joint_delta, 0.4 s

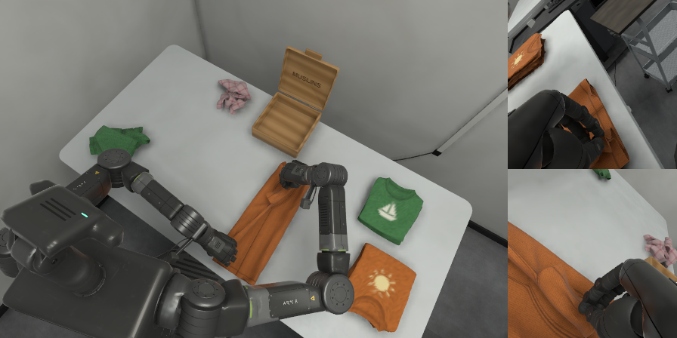R joints 48 60 -31 90 97 -81 -57, 488 -337 73, 0 0 -100, 30 96 0, 0, tips 15 51 120, 24 52 125, 4 56 126, -13 49 121, -27 50 110. L joints 72 -2 -92 112 60 -62 8, 202 -190 37, 0 0 -100, 28 96 0, 0, tips 19 -47 121, 23 -60 126, 5 -51 123, -12 -50 122, -28 -52 110. Torso joints 190. Base. Camera 91 -338 1072, 39 12 -91, 28 -96 -1

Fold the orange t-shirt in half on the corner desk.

R543461484506474486547500t503518490i496486494m500489495r500500500l500500500 L503504503504504498499500t501478488i497520492m500504498r500500500l500500500 B500500500
